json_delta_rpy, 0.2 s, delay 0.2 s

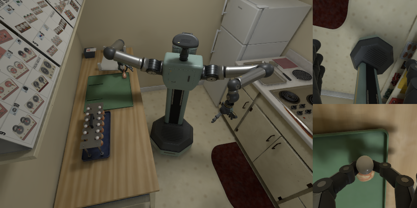R -175 -591 68, -2 4 -100, -34 94 4, 9, tips 0 -14 145, 23 90 139, 0 12 146, -23 89 139. L 354 340 132, 0 1 -100, 48 -88 -1, 126, tips 0 76 145, 23 -74 147, 0 -74 147, -23 -74 147. Base. Camera 1176 -41 1106, -67 -10 -74, -16 99 1

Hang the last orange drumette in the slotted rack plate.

{"right": {"position": {"x": 16.8, "y": 7.6, "z": 4.8}, "rotation": {"roll": -1.2, "pitch": 3.8, "yaw": -0.1}, "grip": 0.00, "index": {"index_x": 0.0, "index_y": 1.1, "index_z": -0.3}}, "left": {"position": {"x": -0.3, "y": -0.2, "z": 0.2}}}
